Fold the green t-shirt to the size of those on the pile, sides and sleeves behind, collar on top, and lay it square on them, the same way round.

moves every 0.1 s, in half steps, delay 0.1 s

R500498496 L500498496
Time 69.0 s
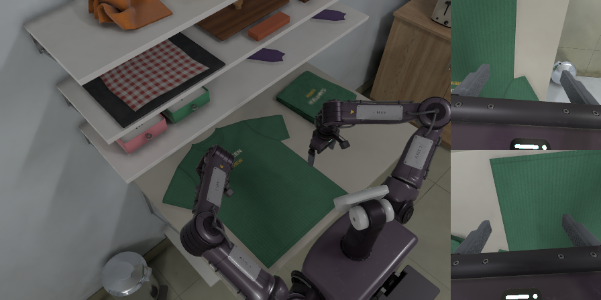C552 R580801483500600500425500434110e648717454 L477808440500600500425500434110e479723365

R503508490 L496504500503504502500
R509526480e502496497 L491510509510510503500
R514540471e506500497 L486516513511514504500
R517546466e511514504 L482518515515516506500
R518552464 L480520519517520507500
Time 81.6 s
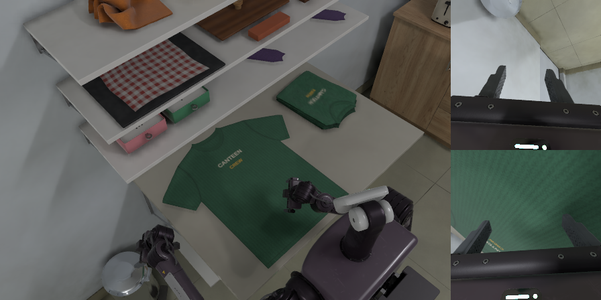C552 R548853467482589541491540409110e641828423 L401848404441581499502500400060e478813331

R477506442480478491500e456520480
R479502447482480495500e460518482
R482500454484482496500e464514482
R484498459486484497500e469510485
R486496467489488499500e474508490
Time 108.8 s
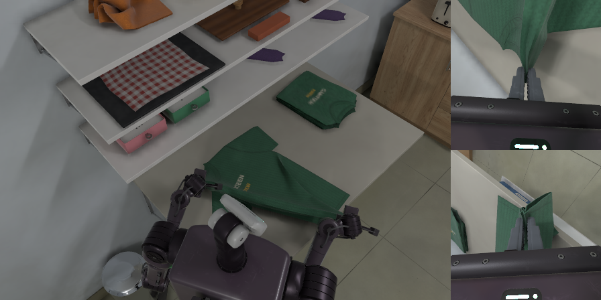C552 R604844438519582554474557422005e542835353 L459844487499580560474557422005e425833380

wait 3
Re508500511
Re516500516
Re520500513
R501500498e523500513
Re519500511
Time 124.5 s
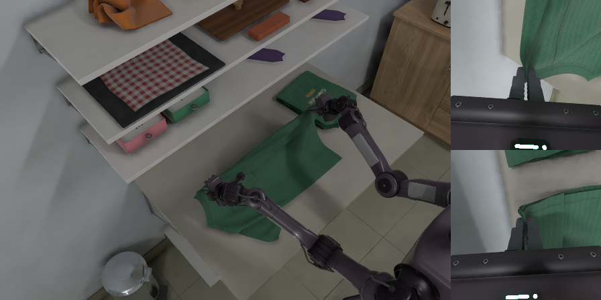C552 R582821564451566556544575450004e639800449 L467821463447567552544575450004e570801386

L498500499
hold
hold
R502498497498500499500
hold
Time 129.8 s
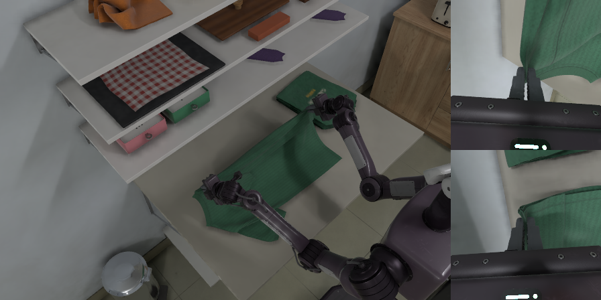C552 R580822566451567556544574449004e629812452 L465823465448567552544574449004e564817388

hold
hold
hold
hold
Re519508511
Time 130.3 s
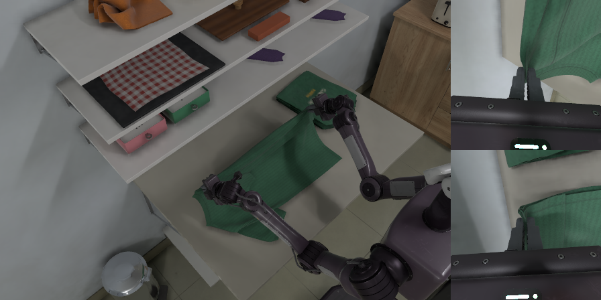C552 R580822566451567556544574449004e629812452 L465823465448567553544574449004e563817388

Re534518517
Re536518518
Re533512518
Re532508520
Re533506523
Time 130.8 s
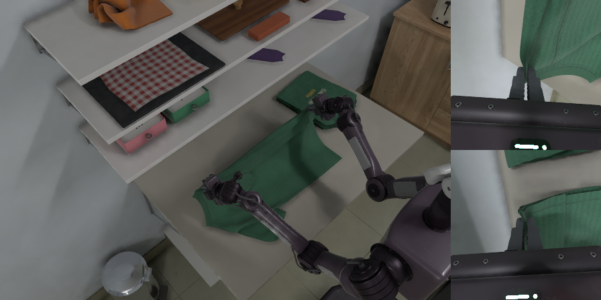C552 R580822566451567556544574449004e636816455 L465822465448567553544574449004e563817388

Re535506524
Re529502523
hold
hold
hold
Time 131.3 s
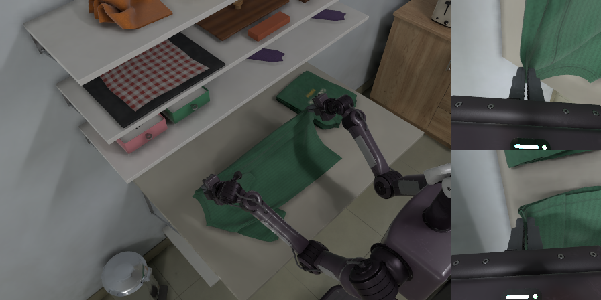C552 R581822566451567556543575449004e644818459 L465822465448567553544574449004e563817388

hold
hold
hold
R503498495 L503498495 B501500500
R507498492 L507498492 B503500500
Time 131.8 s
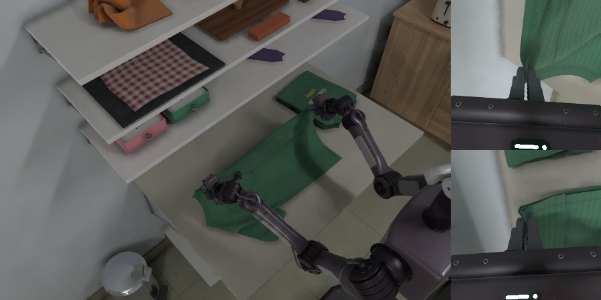C552 R580822566451567556543575450004e644818459 L465822465448567553544574449004e563817388

R508498490 L508500490 B505500500
R509500489 L509500489 B507500500
R512500486 L512500486 B509500500
R517498482 L516500484 B510500500
R518498480 L518498480 B511500500
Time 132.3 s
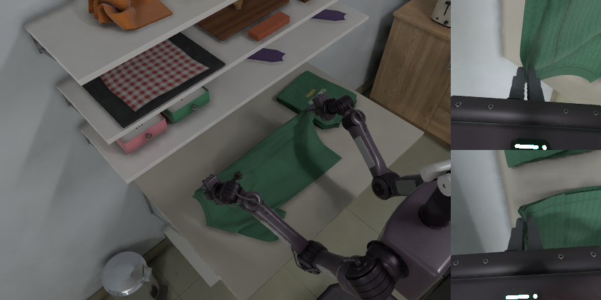C552 R580822566451567556543575450004e643820459 L465823465448567553544574450004e563819389

R517498477 L520498477 B513500500
R518498476 L520498477 B514500500
R521500475 L520500477 B515500500
R523498476 L521498475 B515500500
R521496475 L522498473 B516500500
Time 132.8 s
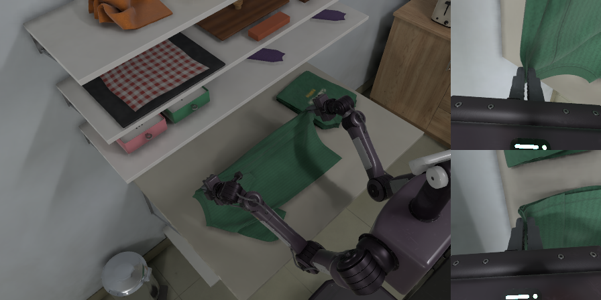C552 R581823565451567556543575450004e639824459 L465822465448567553544574450004e562823390

R522498473 L522500473 B516500500
R523498476 L521498475 B515500500
R520500477 L520498477 B514500500
R520498477 L520498477 B514500500
R519498478 L517498477 B513500500
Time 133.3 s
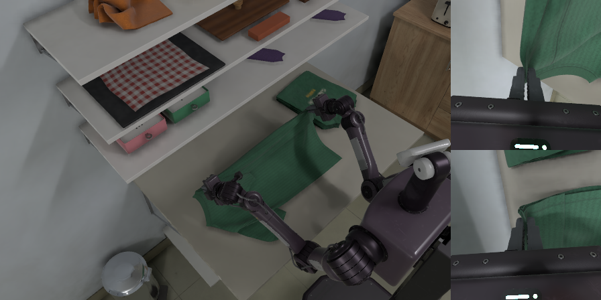C552 R581822565451567556543575450004e633827459 L465822465448567553544574450004e561827393

R517498482 L516500479 B512500500
R514498483 L514500483 B510500501
R513498484 L513498484 B509500501
R512498486 L510498485 B507500500
R508498490 L508498490 B505500499
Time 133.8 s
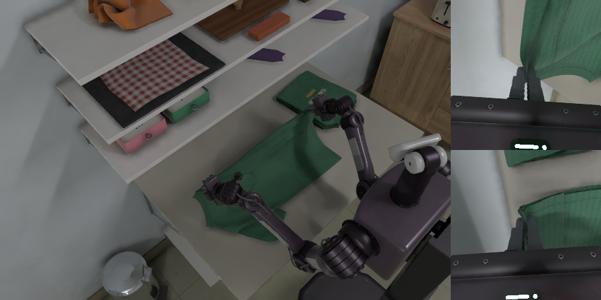C552 R580822565450567556544575450004e629828459 L465822464447567553544574450004e561829393

R506498494 L506498494 B503500500
hold
R502498497
hold
hold
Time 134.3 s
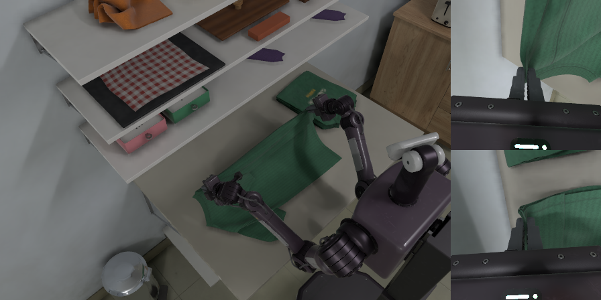C552 R580822565450567556544575450004e628828459 L465822464448567553544574449004e560830394

hold
hold
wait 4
B501500500
B507500500
B517500500
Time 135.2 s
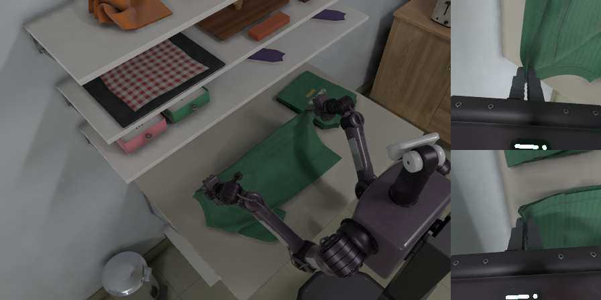C552 R580822565450567556544575450004e628828459 L465822465448567553544574450004e560830394

B527500500
B535500500
B541500500
B543500500
B540500500
